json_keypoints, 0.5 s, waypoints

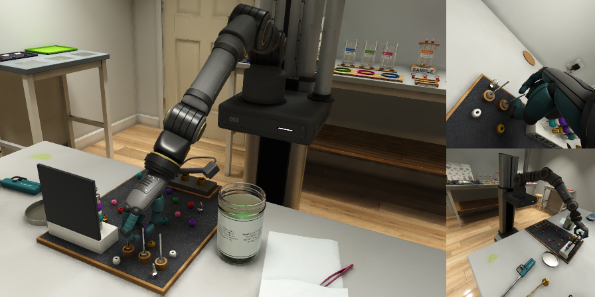R 711 17 800, 12 -2 -99, 98 -18 12, 5, tips 14 27 90, 15 52 91, 5 36 62. Base. Camera 1128 350 1201, -84 -37 -40, -42 90 4
{"arm": {"points": [696.6, 20.2, 919.3, 699.0, 19.6, 798.7, 723.4, 15.2, 801.7], "thumb": [14.1, 26.8, 90.0], "index": [15.1, 52.4, 91.2], "middle": [5.3, 36.3, 62.2]}, "base": [0.0, 0.0, 0.000]}

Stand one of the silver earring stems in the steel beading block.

{"arm": {"points": [696.1, 19.9, 918.2, 701.0, 18.9, 797.9, 720.6, 15.3, 800.4], "thumb": [14.1, 31.8, 91.0], "index": [15.1, 45.9, 91.6], "middle": [5.3, 36.4, 61.8]}, "base": [-0.2, 0.1, 0.000]}
